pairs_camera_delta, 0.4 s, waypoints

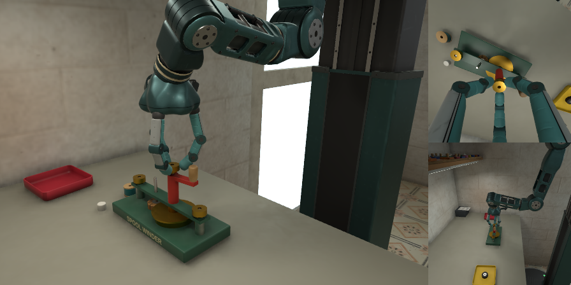R -73 35 561, 0 95 30, 64 23 -74, 24, tips 0 -21 153, 17 10 153, -18 10 153. Base. Camera 340, 0 -95 -31

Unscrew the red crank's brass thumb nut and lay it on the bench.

position x=+0 y=+0 z=+0 rotation rx=+0.5 ry=+6.9 rz=+1.9 grip=-18 thumb thumb_x=+0 thumb_y=+9 thumb_z=-4 index index_x=-10 index_y=-6 index_z=-5 middle middle_x=+10 middle_y=-6 middle_z=-5 | base forward=+0 left=+0 turn_left=+0.1
